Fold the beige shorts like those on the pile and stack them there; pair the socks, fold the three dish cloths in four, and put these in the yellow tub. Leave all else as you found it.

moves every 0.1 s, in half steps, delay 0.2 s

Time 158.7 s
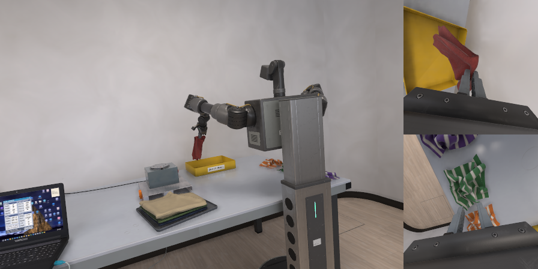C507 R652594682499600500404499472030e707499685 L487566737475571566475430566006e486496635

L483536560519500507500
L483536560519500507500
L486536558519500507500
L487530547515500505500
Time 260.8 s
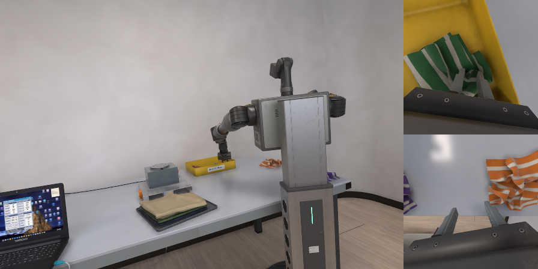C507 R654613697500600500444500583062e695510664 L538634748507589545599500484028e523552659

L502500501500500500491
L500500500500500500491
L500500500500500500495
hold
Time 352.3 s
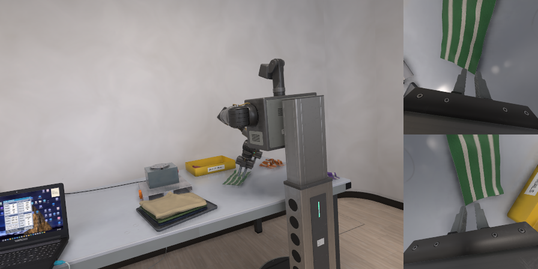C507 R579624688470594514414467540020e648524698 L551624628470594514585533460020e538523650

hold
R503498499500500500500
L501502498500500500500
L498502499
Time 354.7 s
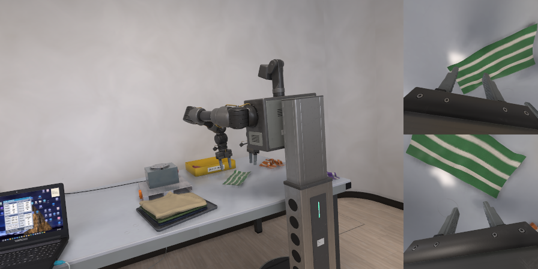C507 R581616668492600499479500598056e635519695 L531616657508600501589492545056e482515626

R477500478500534504500 L499500530494466499500
R476502480500536504500 L504502529492464498500e521504516
R474502481501536503500 L512502527492464498500
R469502481501536503500 L514502526492466498500
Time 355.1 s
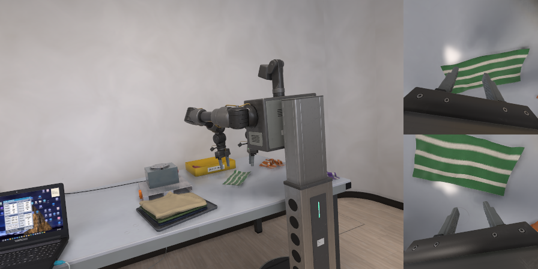C507 R577616663490599501504500600056e630521693 L530616664510600499575493566056e484516628

R466504482501534503500 L517504525492466498500
R464504483500534504500 L518504524492466498500
R467504487501530503500 L519504522494468499500
R475504493501524503500 L515504516496476500500
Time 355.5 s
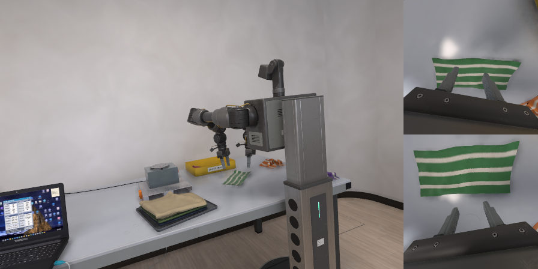C507 R570617659488599504529500596056e623523691 L533617669512599496556497583056e488518631

R483502494501516503500 L512502508497486501500
hold
L502500501500498500500
hold
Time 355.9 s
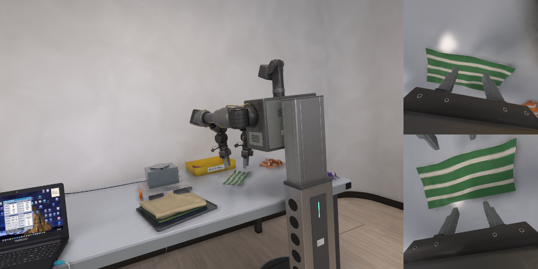C507 R565617658487599506543500590056e618525688 L536618672513599494543500590056e492520634

hold
R500502500
R500510500e498504499 L500508500e500508500
R500526500e498520499 L500526500e502522501
R500542500e498538499 L500544500e502540501
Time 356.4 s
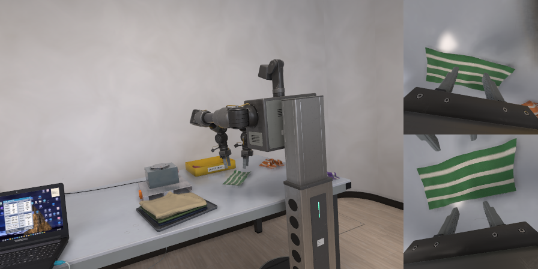C507 R565618658487599506543500590056e618525688 L536618672513599494543499590056e492521634

R502554501e500552500 L500554500e499552502
R502554501e500554500 L500554500e500554500
R500548500e500548500 L500548500e500548500
R500534500e500536500 L500534500e498538499
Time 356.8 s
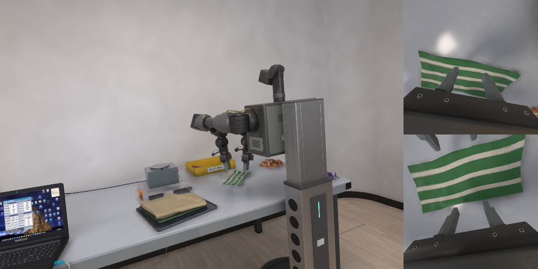C507 R565628658487599506543500590056e618535688 L536628672513599494543500590056e492531634

R500518500 L501518498
hold
L500498500
hold
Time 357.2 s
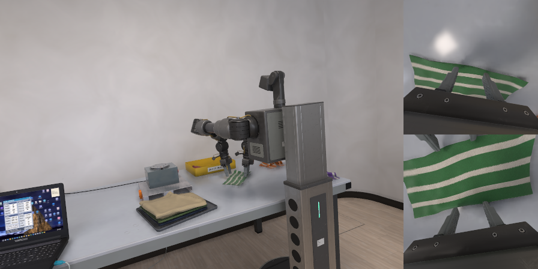C507 R565633658487599506543500590056e618539688 L536633672513599494543500590056e492536634

hold
hold
R495502502499500497500 L503502497
R488502501 L508502497499502502500
R483504503499502497500 L511504494
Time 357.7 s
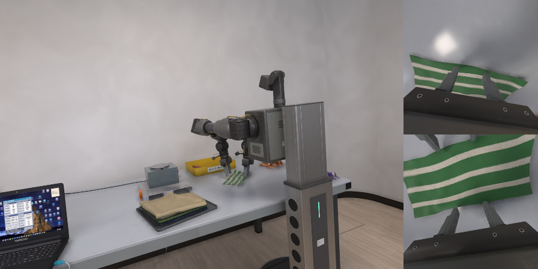C507 R565633658487599506543500590056e617539687 L536633672513599494543500590056e492535634

R484508506499502497500 L511506494501502503500
R489512506 L509512495501502503500
R493516501 L506516496
R497516501 L503516499
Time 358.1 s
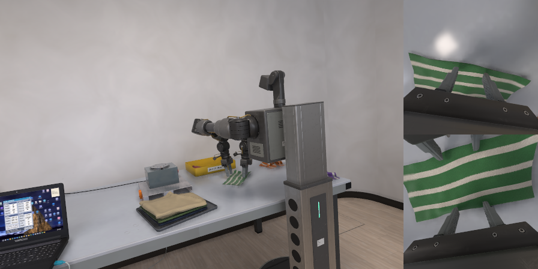C507 R563634659489599506544500590056e615540686 L537634671512599494544500590056e493536635

R500514500500502500500 L501514498
R500508500 L500508500
hold
R500500500
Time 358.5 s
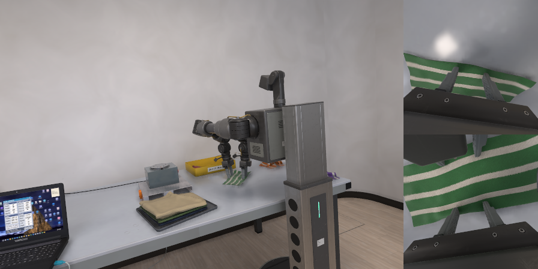C507 R562637659490599505544500590056e614543686 L538637671511599494545500590056e494538635

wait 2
R500502500 L500502500
R500504500 L500506500
R499508502 L501508498
R499508502499498502500 L503508499
